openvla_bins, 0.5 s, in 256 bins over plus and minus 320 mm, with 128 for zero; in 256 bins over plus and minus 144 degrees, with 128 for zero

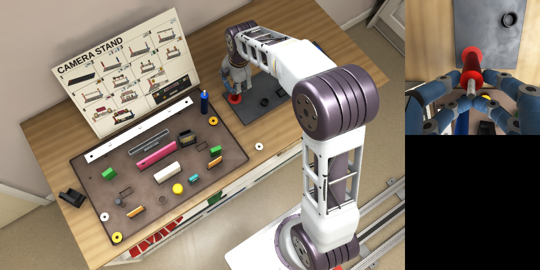R 104 -167 1087, 0 34 94, 57 78 -28, 24, tips 18 -21 147, 18 20 147, -18 6 143, -18 -8 143. Camera 1097, 0 -34 -94

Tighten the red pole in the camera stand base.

131 130 126 128 117 98 73 128 125 128 128 131 128 128 133 129 128 123 129
